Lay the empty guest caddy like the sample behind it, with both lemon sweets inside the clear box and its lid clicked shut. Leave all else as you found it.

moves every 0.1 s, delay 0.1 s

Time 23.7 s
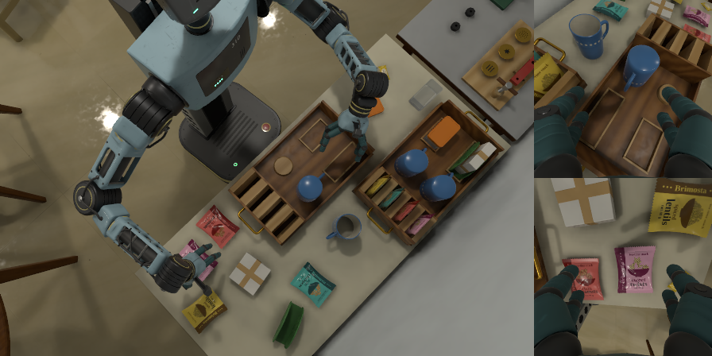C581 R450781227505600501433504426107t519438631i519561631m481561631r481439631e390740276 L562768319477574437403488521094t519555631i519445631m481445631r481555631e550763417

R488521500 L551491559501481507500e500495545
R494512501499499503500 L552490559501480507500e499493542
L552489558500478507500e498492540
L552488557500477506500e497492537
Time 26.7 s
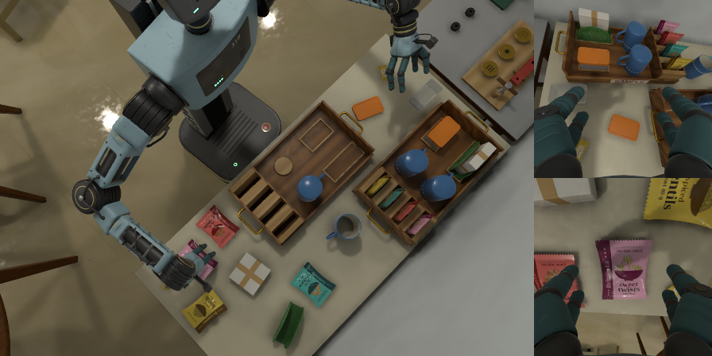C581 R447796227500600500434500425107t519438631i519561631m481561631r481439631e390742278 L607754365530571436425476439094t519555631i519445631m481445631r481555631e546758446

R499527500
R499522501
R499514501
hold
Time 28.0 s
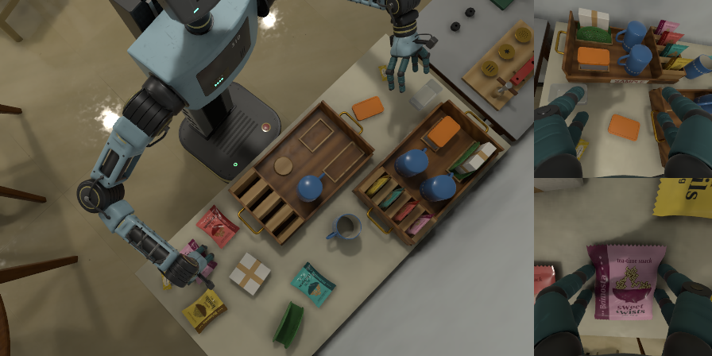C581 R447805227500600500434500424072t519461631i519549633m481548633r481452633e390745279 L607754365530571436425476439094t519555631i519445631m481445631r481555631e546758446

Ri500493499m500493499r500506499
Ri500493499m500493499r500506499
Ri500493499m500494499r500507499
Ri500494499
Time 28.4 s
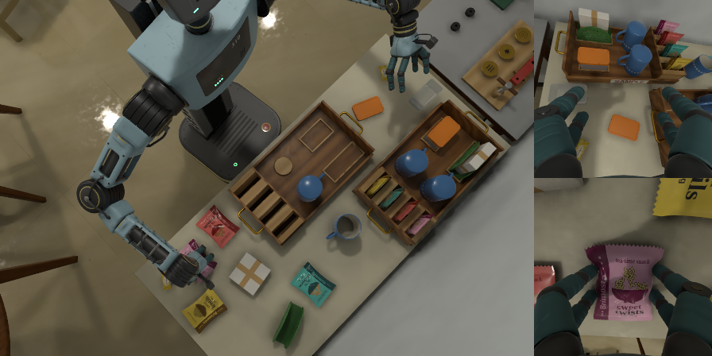C581 R446805227500600500434500424064t519462631i519542632m481541632r481458632e390745279 L607754365530571436425476439094t519555631i519445631m481445631r481555631e546758446

Rr500504499
hold
hold
R500488501
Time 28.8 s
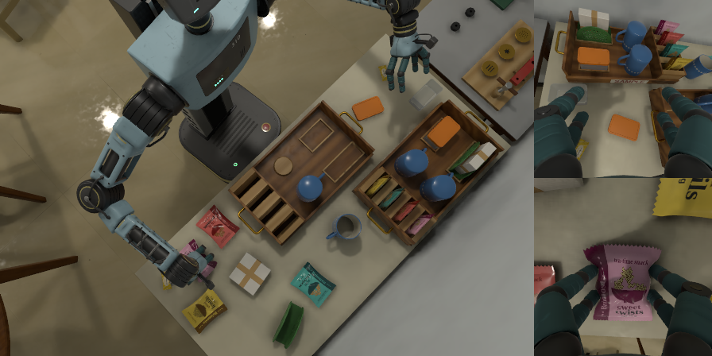C581 R446805227500600500434500424061t519462631i519539631m481539631r481461631e390745279 L607754365530571436425476439094t519555631i519445631m481445631r481555631e546758446

R501475500
R506462497496502499500e497488494
R512455493492503499500
R521458487486505497500
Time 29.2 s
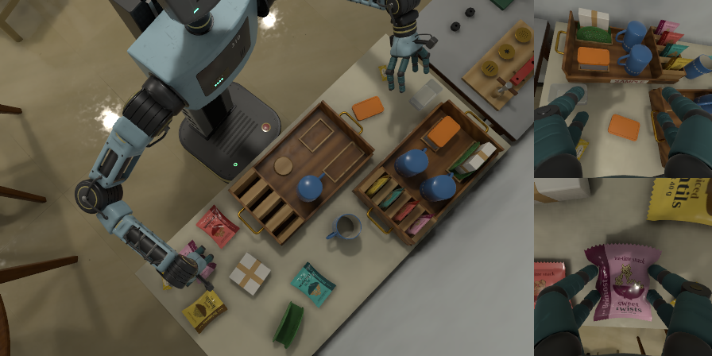C581 R449795226501600495433497426060t519462631i519538631m481539631r481462631e390742278 L607754365530571436425476439094t519555631i519445631m481445631r481555631e546758446

R528465481481506495500
R533473480478507493500
R536478483476506491500
R538481488476505489500
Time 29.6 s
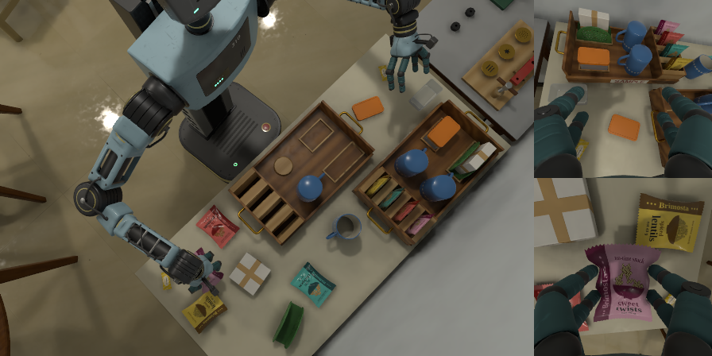C581 R457787220506597476428487432060t519462631i519538631m481539631r481462631e391741276 L607754365530571436425476439094t519555631i519445631m481445631r481555631e546758446

R540482493476504487500
R541483498477502486500
R542483501477501485500
R542484504478500483500e504514507
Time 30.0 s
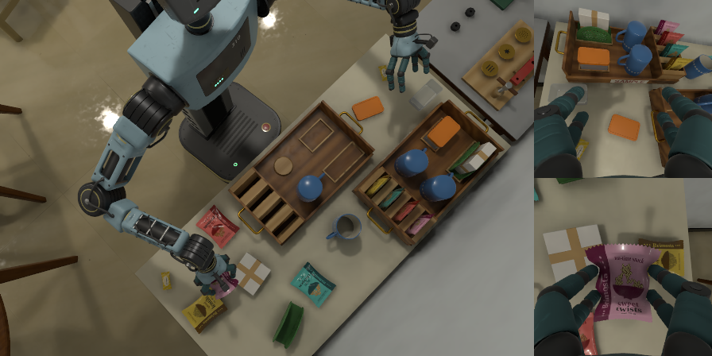C581 R470782218517587453424482438060t519462631i519538631m481539631r481462631e393744277 L607754365530571436425476439094t519555631i519445631m481445631r481555631e546758446

R542485506479499482500
R542485508480497481500
R543485509481496481500
R542485510481495481500
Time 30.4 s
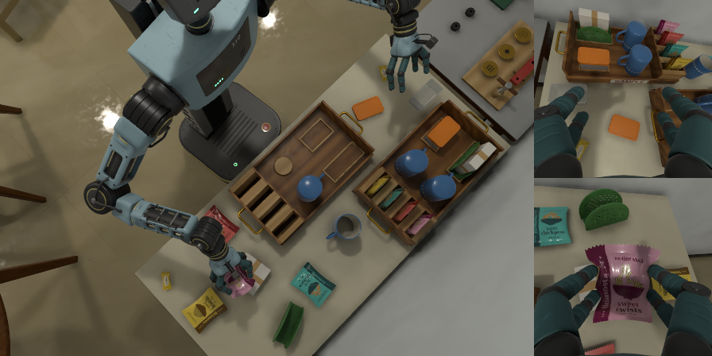C581 R484777219533570437421484441060t519462631i519538631m481539631r481462631e394750280 L607754365530571436425476439094t519555631i519445631m481445631r481555631e546758446

R543485512482494480500
R542486514483493480500e511525517
R543486516484492480500e513525518
R543486518484491479500e514526520
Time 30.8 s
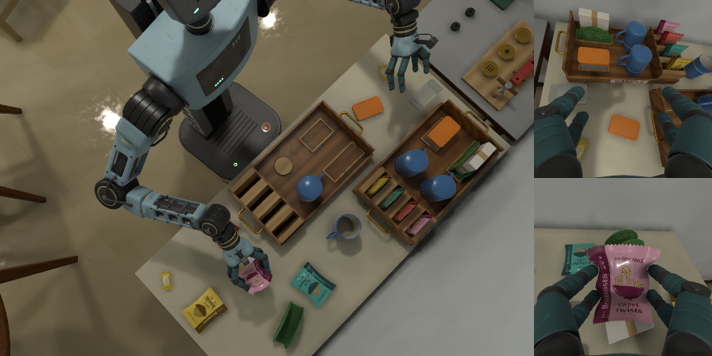C581 R497772223550549428422489438060t519462631i519538631m481539631r481462631e398757284 L607754365530571436425476439094t519555631i519445631m481445631r481555631e546758446

R544486521485490479500
R545487525485489479500
R545487529486488480500
R544487532487488481500
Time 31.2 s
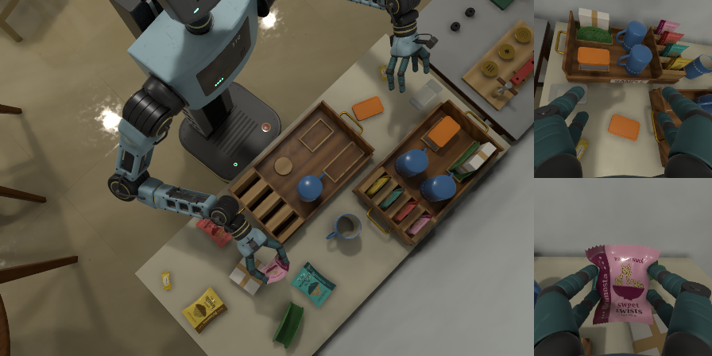C581 R512767230566525429427496431060t519462631i519538631m481539631r481462631e404767292 L607754365530571436425476439094t519555631i519445631m481445631r481555631e546758446

R542488532488488483500e526524529
R537490530490489485500e524520526
R531492525491490488500e522516521
R521494517494493491500e516511515
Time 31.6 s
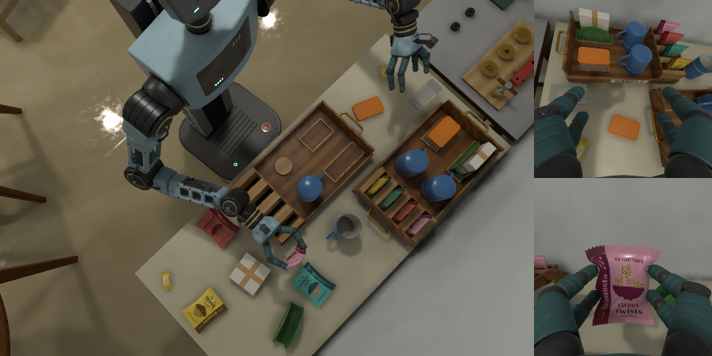C581 R524763239576506435435500424060t519462631i519538631m481539631r481462631e411774301 L607754365530571436425476439094t519555631i519445631m481445631r481555631e546758446

R511497509e509506508
R504498504e504502503
Re501500501
hold
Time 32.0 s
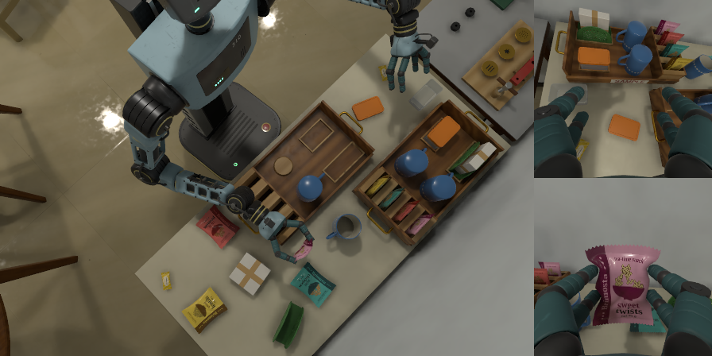C581 R527762242578500438438500422060t519462631i519538631m481539631r481462631e413775303 L607754365530571436425476439094t519555631i519445631m481445631r481555631e546758446

hold
B500501499
B496509494
B490522484
B483537474
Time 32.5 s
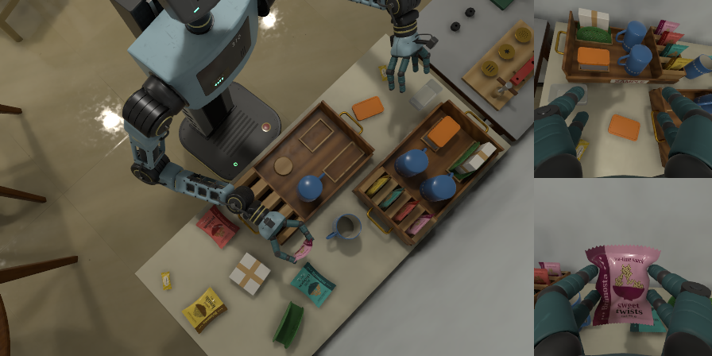C581 R526763242578500437437501422060t519462631i519538631m481539631r481462631e413775308 L607754365529571436424476439094t519555631i519445631m481445631r481555631e548758449

B479546467
B478548467
B481541471
B487529479
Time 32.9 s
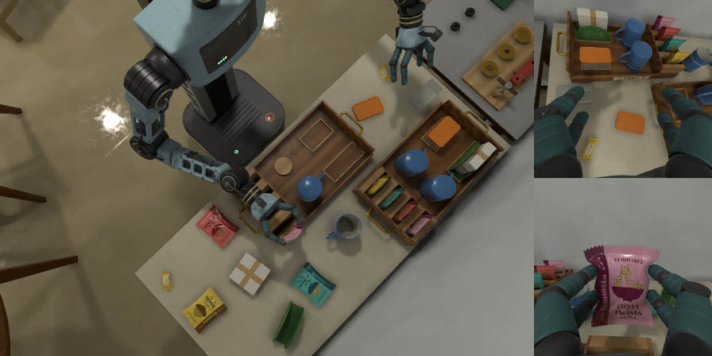C581 R519762258572500431431500428060t519462631i519538631m481539631r481462631e411775331 L610754373523570433419476447094t519555631i519445631m481445631r481555631e559758459

B494513490
L497498495501500499500
hold
hold
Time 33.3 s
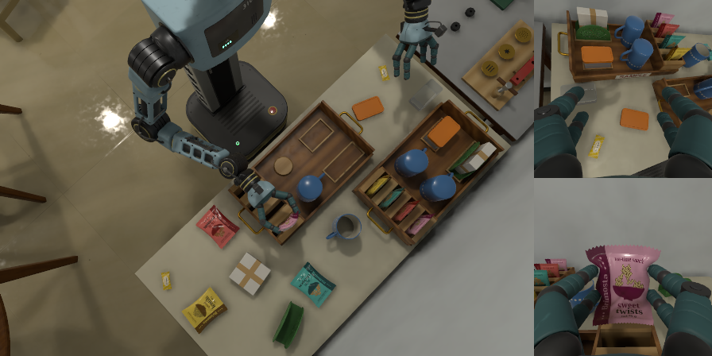C581 R517763260570500429429500430060t519462631i519538631m481539631r481462631e411775335 L611754373522571433417476449094t519555631i519445631m481445631r481555631e562757461

hold
R500498504
hold
hold
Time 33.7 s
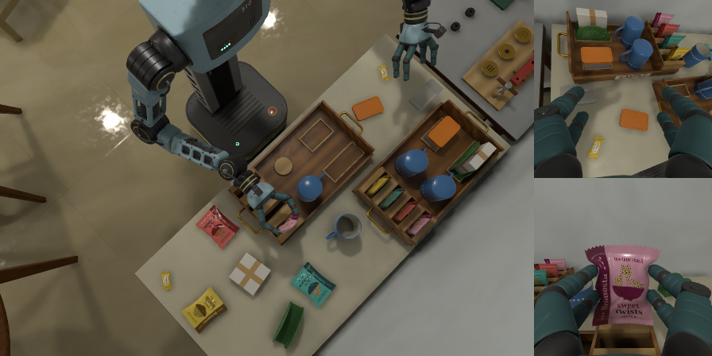C581 R517762261570500429429500430060t519462631i519538631m481539631r481462631e411775336 L612754373522571433417477449094t519555631i519445631m481445631r481555631e562757461

hold
hold
hold
R499504500
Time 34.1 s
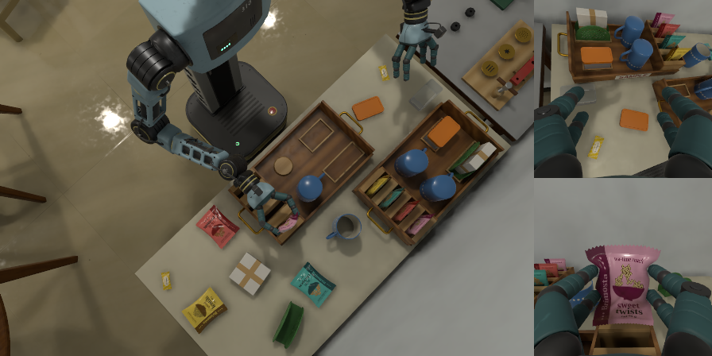C581 R517763260570500429429500430060t519462631i519538631m481539631r481462631e411775336 L612754373522571433417477449094t519555631i519445631m481445631r481555631e562757461

R499510500
R499515499
R500518500
R500524500501500501500
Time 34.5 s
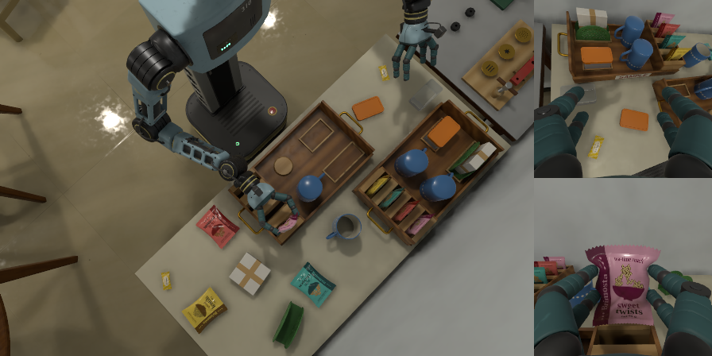C581 R517767260570500429429500430060t519462631i519538631m481539631r481462631e413776338 L612754373522571433417477449094t519555631i519445631m481445631r481555631e562757461

R500530500503500503500
R499534500505500504500
R499535500505500505500
R499532500505500505500e501500498
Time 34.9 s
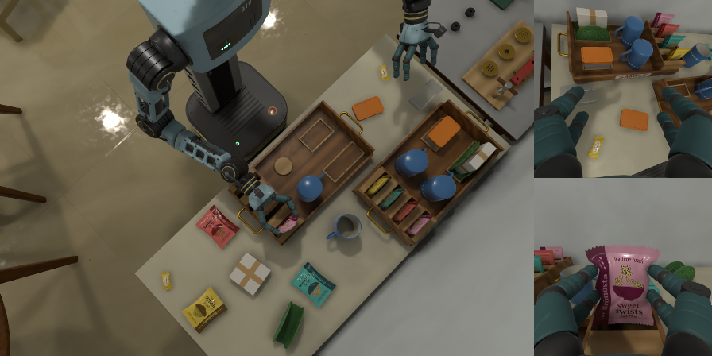C581 R517776260570505429429500430060t519462631i519538631m481539631r481462631e414777341 L612754373522571433417477449094t519555631i519445631m481445631r481555631e562757461

R500527500504500504500e500500497
R500518500e500499496
Re500499498
hold
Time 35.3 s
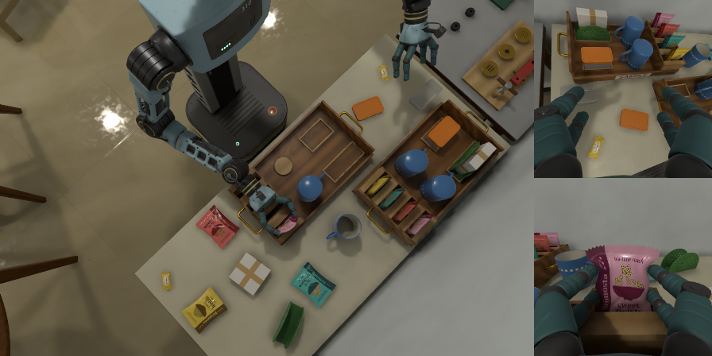C581 R517783260570510429429500430060t519462631i519538631m481539631r481462631e414777341 L612754373522571433417477449094t519555631i519445631m481445631r481555631e562757461

hold
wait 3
R498499500
R498500499
hold
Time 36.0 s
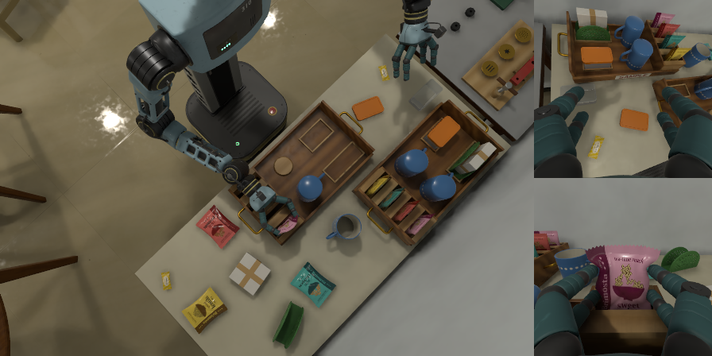C581 R517783260570510429429500430060t519462631i519538631m481539631r481462631e414777341 L612754373522571433417477449094t519555631i519445631m481445631r481555631e562757461

hold
hold
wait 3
Rt500486500i500513500m500513500r500487500
Rt500473499i500526499m500525499r500474499
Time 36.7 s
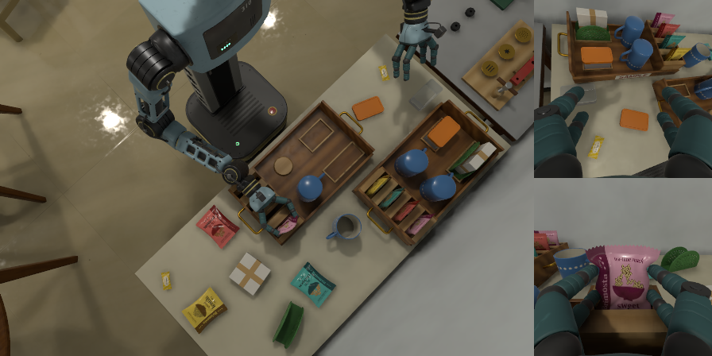C581 R517784260570510429429500430065t519460631i519540631m481541632r481460631e414777341 L612754373522571433417477449094t519555631i519445631m481445631r481555631e562757461

Ri500525498m500525498r500474498
Rt500490499i500512499m500512499r500488499
Rt500501500i500501500m500502500r500499500
hold
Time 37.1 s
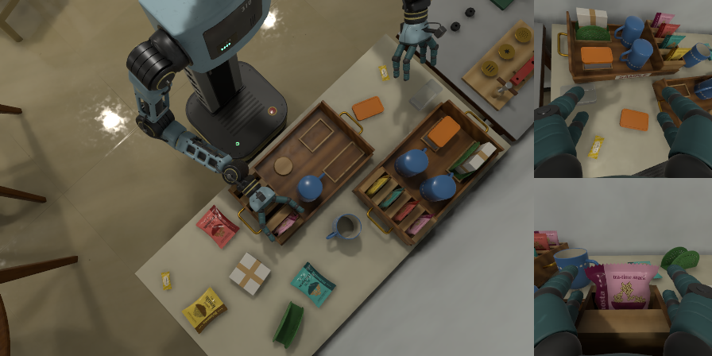C581 R517784260570510429429500430106t519439631i519561631m481561631r481438631e414777341 L612754373522571433417477449094t519555631i519445631m481445631r481555631e562757461

Rm500498500
hold
Rm500499500
hold
R496495503
R491488509
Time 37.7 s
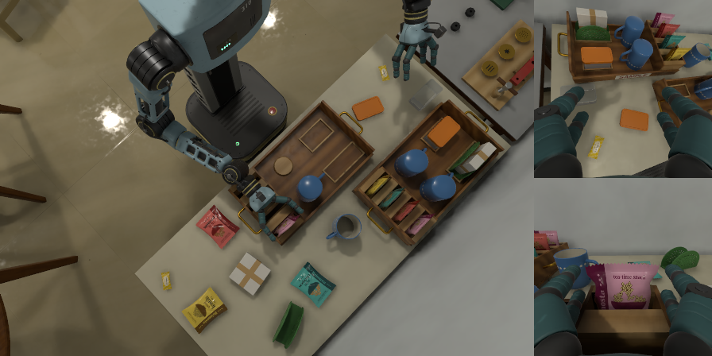C581 R517783260570510429429500430103t519441631i519559631m481559631r481440631e414777340 L612754373522571433417477449094t519555631i519445631m481445631r481555631e562757461

R483479516
R477470523
R472466520503502502500
R469467509507504505500
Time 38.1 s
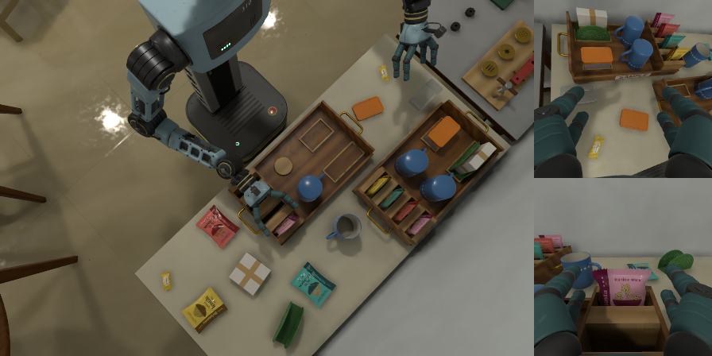C581 R511776265569511429428500430103t519441631i519559631m481559631r481440631e406774341 L612754373522571433417477449094t519555631i519445631m481445631r481555631e562757461

R471475494512506509500
R476487480515507513500
R480497473517507515500
R482503473517506517500e495472450
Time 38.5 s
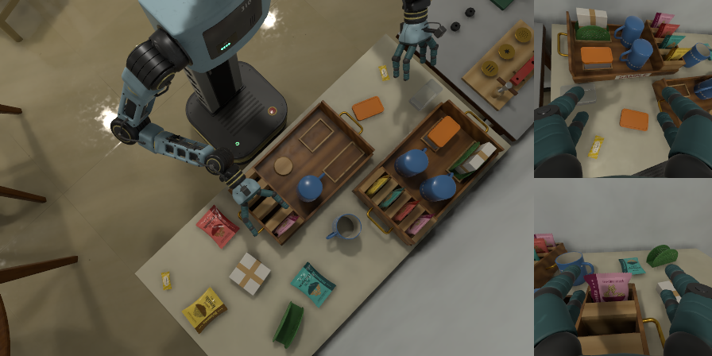C581 R503771261562528427424501435103t519441631i519559631m481559631r481440631e398766329 L611754373522571433417477449094t519555631i519445631m481445631r481555631e562757461

R481504476518505518500
R479504481518504519500
R478504484518503519500
R477504487518502519500
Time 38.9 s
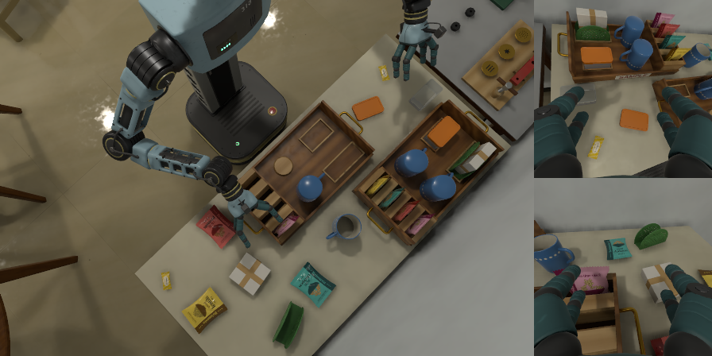C581 R497773254551552432421497439103t519441631i519559631m481559631r481440631e398758316 L611754373522571433417477449094t519555631i519445631m481445631r481555631e562757461

R477505489518501519500
R477504491518500519500e505477474
R477504492518499518500
R477504494519498518500
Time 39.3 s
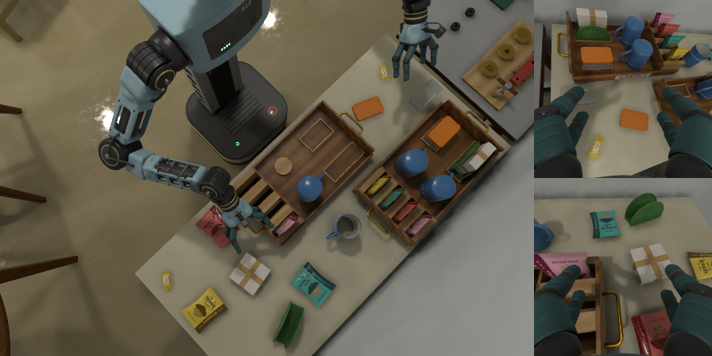C581 R490775251538573443422492438103t519441631i519559631m481559631r481440631e399751308 L611754373522571433417477449094t519555631i519445631m481445631r481555631e562757461

R476504495519498517500
R475504497519498517500
R474504499519497517500
R473505502520496516500
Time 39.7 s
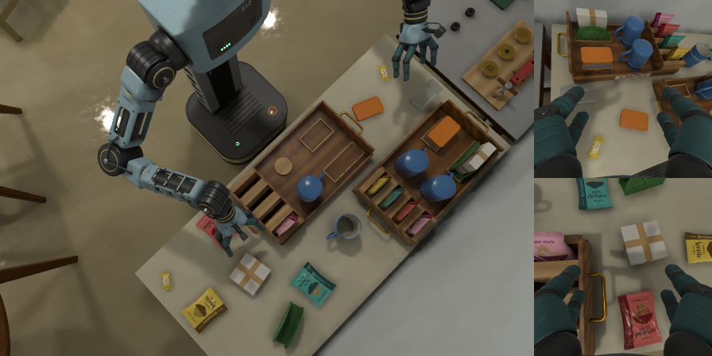C581 R482777249524588460425490435103t519441631i519559631m481559631r481440631e402747303 L611754373522571433417477449094t519555631i519445631m481445631r481555631e561757461

R471505505521496515500
R468505508521496514500
R466506512521495514500
R465508514522495513500
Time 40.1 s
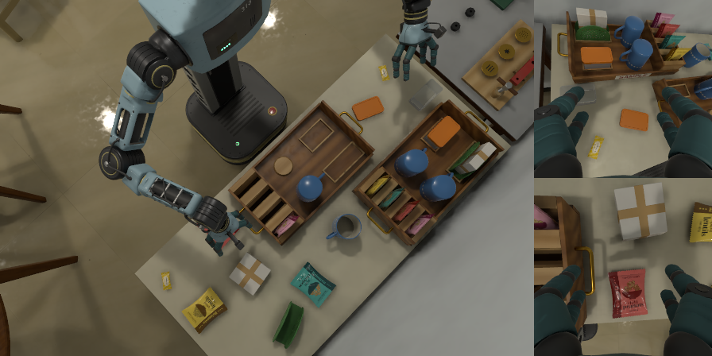C581 R471780252508598484430494429103t519441631i519559631m481559631r481440631e403744300 L611754373522571433417477449094t519555631i519445631m481445631r481555631e561757461

R469512513519495511500
R476519511515496508500
R485520507
R492515504505499502500
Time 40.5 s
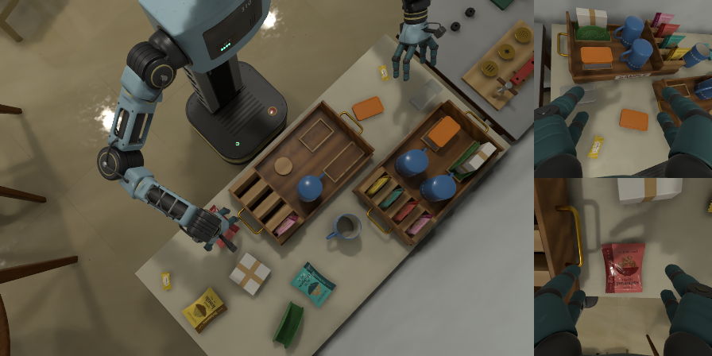C581 R464785255500600499433499425103t519441631i519559631m481559631r481440631e403743300 L611754373522571433417477449094t519555631i519445631m481445631r481555631e561757461

hold
hold
hold
hold
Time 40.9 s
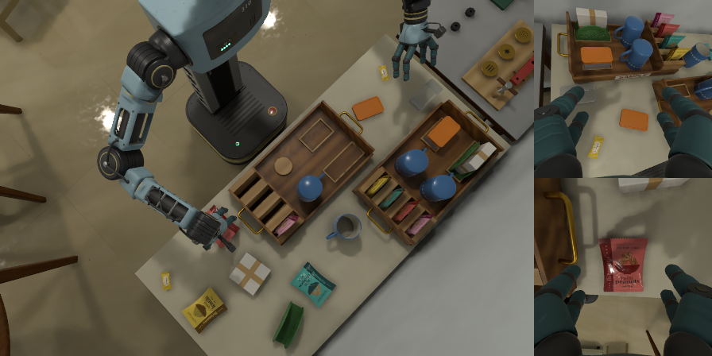C581 R464786255500600500434500425103t519441631i519559631m481559631r481440631e403744300 L611754373522571433417477449094t519555631i519445631m481445631r481555631e561757461

R499510501t500504500i500496500m500496500r500505500
R499521501t500510502i500486503m500486503r500514503
R499532501t500503500i500496500m500496500r500504500
R500537501t500511501i500484501m500484501r500516501
R500536501t500498499i500504499m500503499r500497499
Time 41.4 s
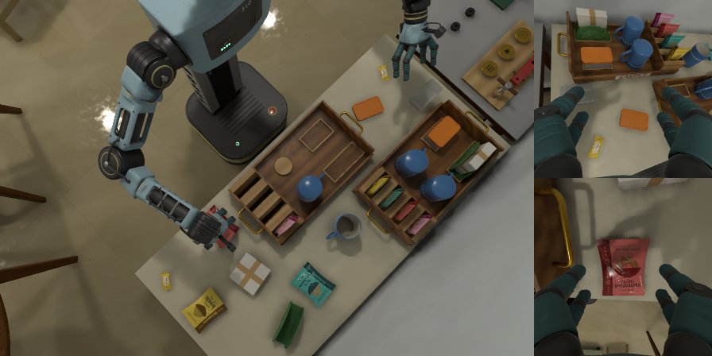C581 R464793255500600501433500425088t519447632i519552632m481551632r481448632e403746302 L611754373522571433417477449094t519555631i519445631m481445631r481555631e561757461

R499533501499500500500i500505499m500505499r500495499
R499527502
R499522501
hold
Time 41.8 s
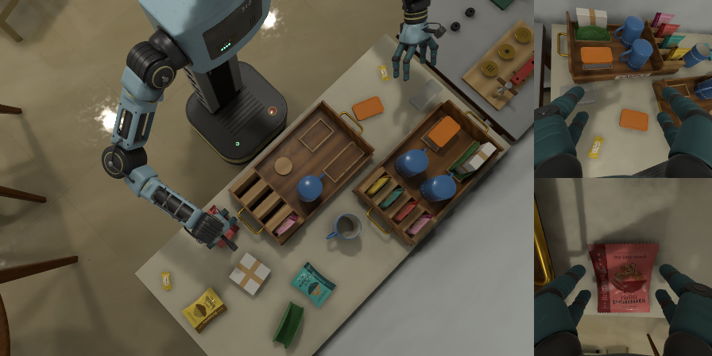C581 R464804255500600500433500425092t519446631i519554632m481554632r481446632e404749303 L611754373522571433417477449094t519555631i519445631m481445631r481555631e561757461

R500507501
R499503501
hold
R499500501
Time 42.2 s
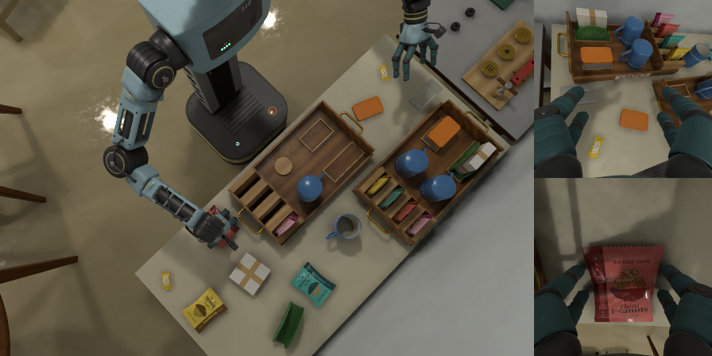C581 R464806256500600500433500425093t519445631i519555632m481555631r481445631e404749304 L611754373522571433417477449094t519555631i519445631m481445631r481555631e561757461

hold
Rt500509500i500493500m500493500r500507500
Rt500518500i500487501m500487501r500513501
Rm500487501r500513501
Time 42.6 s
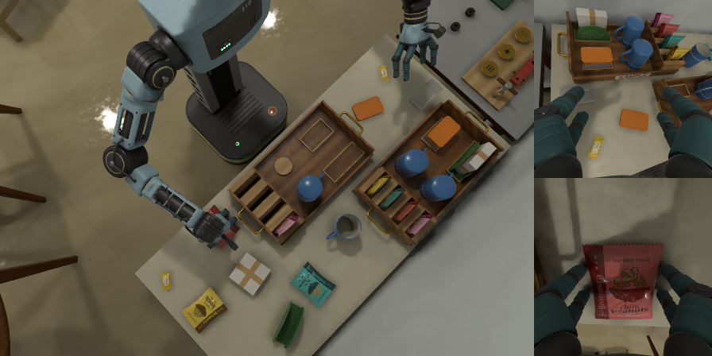C581 R464806256500600500433500425080t519454631i519550632m481549632r481451632e404749304 L611754373522571433417477449094t519555631i519445631m481445631r481555631e561757461

Rt500509500i500489500m500489500r500511500
Ri500491499m500492499r500508499
hold
hold
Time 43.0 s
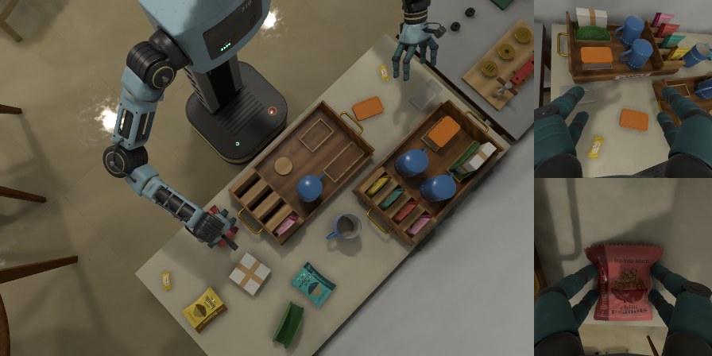C581 R464806256500600500433500425062t519462631i519540631m481539631r481461631e404749304 L611754373522571433417477449094t519555631i519445631m481445631r481555631e561757461

hold
hold
hold
R500487501
R500475501
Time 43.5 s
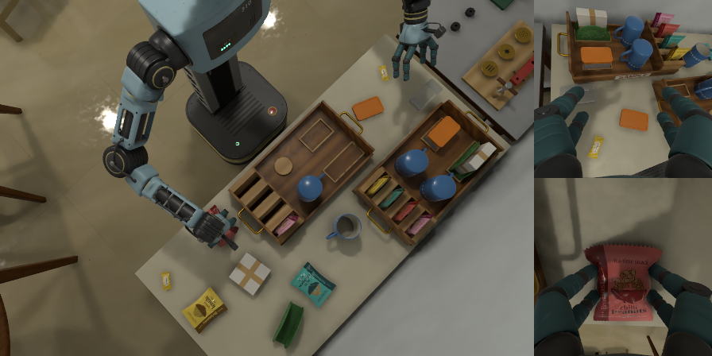C581 R464804256500600500433500425061t519462631i519539631m481539631r481461631e404749304 L611754373522571433417477449094t519555631i519445631m481445631r481555631e561757461

R501458501499500500500
R504448501497500499500e497484491
R514442500493501496500e499485490
R526442498488501492500
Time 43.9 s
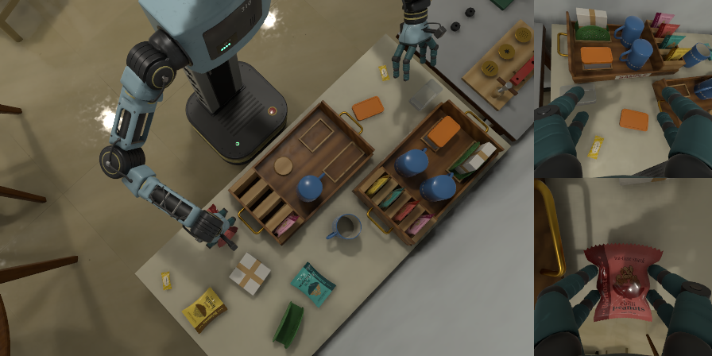C581 R466789255502600495433498426060t519462631i519538631m481539631r481461631e403745302 L611754373522571433417477449094t519555631i519445631m481445631r481555631e561757461

R536450498483502489500
R542459498481502486500
R542468500480502484500
R539474501480501483500
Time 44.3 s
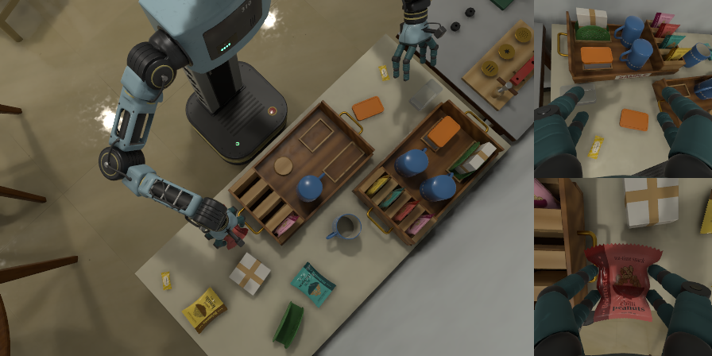C581 R479776254516596476431493428060t519462631i519538631m481539631r481461631e404745300 L611754373522571433417477449094t519555631i519445631m481445631r481555631e562758461

R535478503480501482500
R532480505480501481500
R529482507481501480500
R527483508481501479500
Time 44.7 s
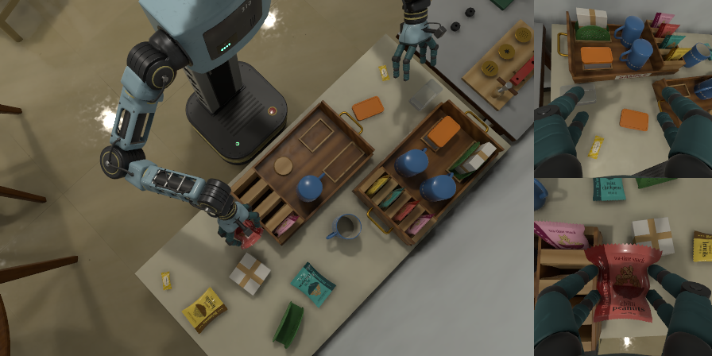C581 R488771255531586459429492430060t519462631i519538631m481539631r481461631e403747303 L611754373522571433417477449094t519555631i519445631m481445631r481555631e562758461

R525485508481501479500
R523486509482501479500
R522487510482501479500
R522487511482501479500e494518522
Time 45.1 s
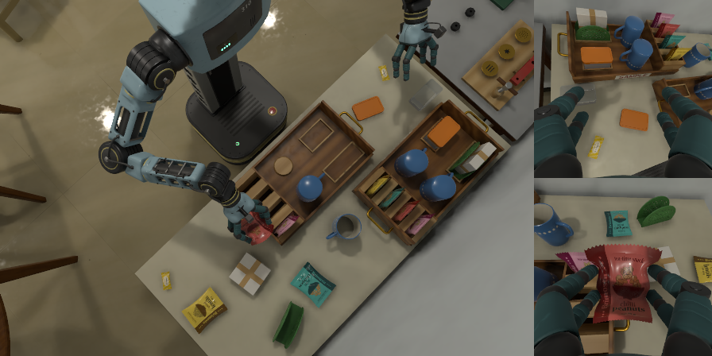C581 R496766257548568444427496432060t519462631i519538631m481539631r481461631e400752308 L611754373522571433417477449094t519555631i519445631m481445631r481555631e562758461

R520488512482500480500
R519489513482500480500
R517491514482499480500
R516492515481499480500
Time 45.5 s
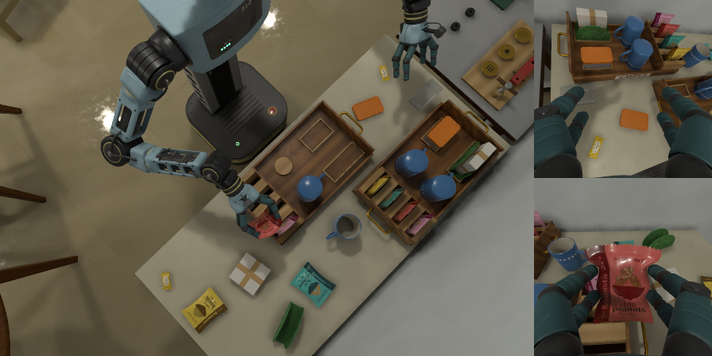C581 R504762261561541432426500433060t519462631i519538631m481539631r481461631e399758316 L611754373522571433417477449094t519555631i519445631m481445631r481555631e561757461

R512494517481499480500
R509497520480498480500
R504503522480498481500e506531564
R501511523480497484500e511529572
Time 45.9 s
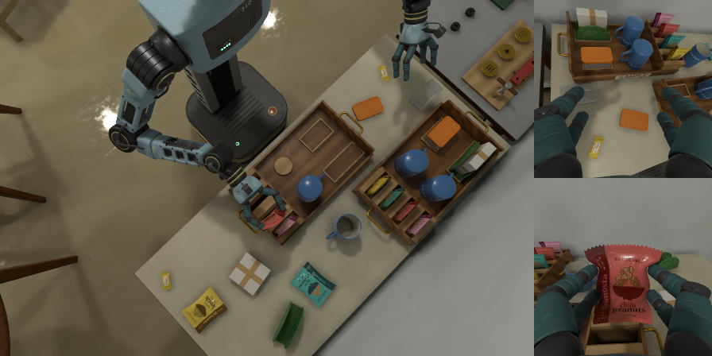C581 R507760266568513428427502432060t519462631i519538631m481539631r481461631e399768331 L611754373522571433417477449094t519555631i519445631m481445631r481555631e562757461

R499521519485498489500e514524567
R499528513490498494500e516518554
R500524507e513510534
hold
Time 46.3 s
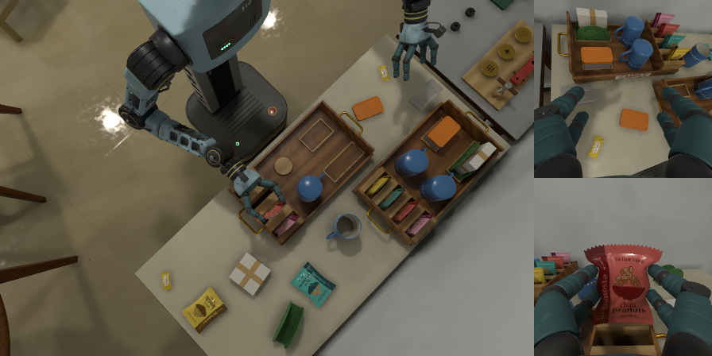C581 R507767270570501428428500430060t519462631i519538631m481539631r481461631e403774349 L612754373522571433417477449094t519555631i519445631m481445631r481555631e562757461

R499506501
hold
hold
hold
R499511500502500501500
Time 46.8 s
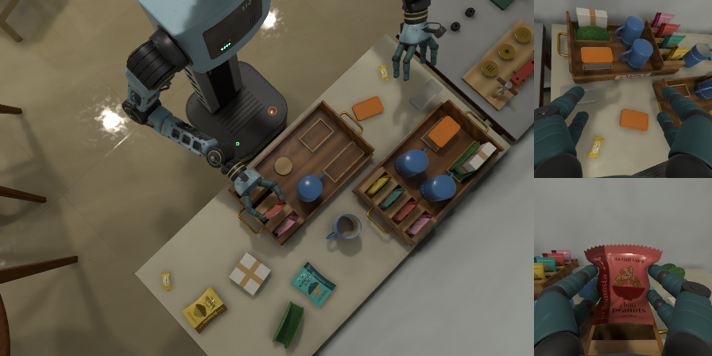C581 R507768271570500429429499430060t519462631i519538631m481539631r481461631e404775351 L612754373522571433417477449094t519555631i519445631m481445631r481555631e562757461

R499522500504500502500
R499532499505500504500
R500535499506500505500
R500532499505500505500
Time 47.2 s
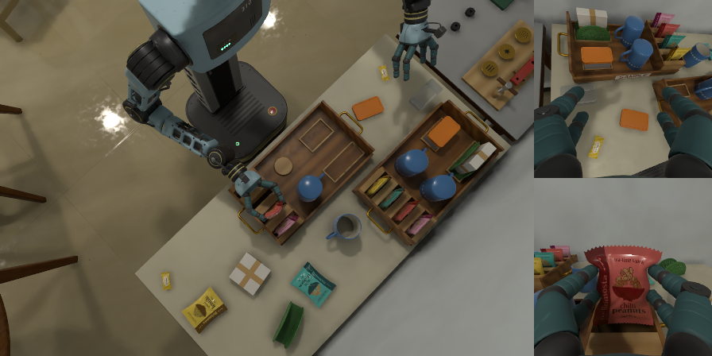C581 R507775270570504429429500430060t519462631i519538631m481539631r481461631e405775352 L612754373522571433417477449094t519555631i519445631m481445631r481555631e562757461

R500527500504500504500
R499518500
R499509501502500501500
hold
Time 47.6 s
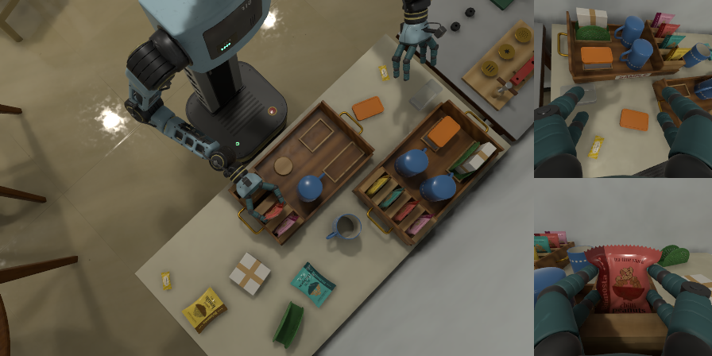C581 R507783270570510429429500430060t519462631i519538631m481539631r481461631e406775353 L612754373522571433417477449094t519555631i519445631m481445631r481555631e562757461

hold
R499500500
hold
Rt500493500i500506500m500506500r500494500
